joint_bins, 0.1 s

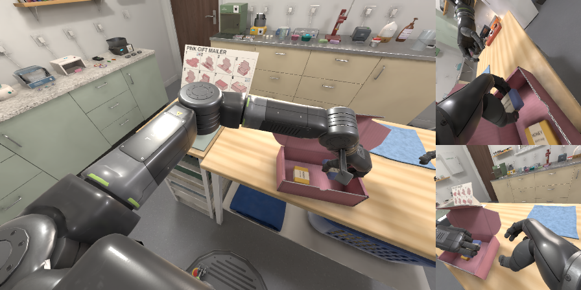R joints 68 71 -58 72 134 -65 -4, 521 -381 1011, -13 78 -61, 99 17 0, 42, tips 15 18 124, 24 75 126, 6 75 125, -10 40 66, -21 39 60. L joints 95 -1 -95 79 77 -48 1, 487 -195 935, 27 5 -96, -17 99 0, 43, tips 16 -15 124, 23 -75 125, 6 -73 125, -10 -43 56, -22 -41 51. Torso joints 265. Base. Head 24 44. Camera 99 30 1354, 61 30 -74, 41 -91 -3

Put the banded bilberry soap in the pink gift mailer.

127 128 128 128 128 128 127 113 128 128 128 128 128 128 128 128 128 128 128 128 128 128 128 122 127 125 126 122 132 129 74 128 128 128 128 128 128 128 129 128 128 128 128 128 128 128 129 128 128 128 128 128
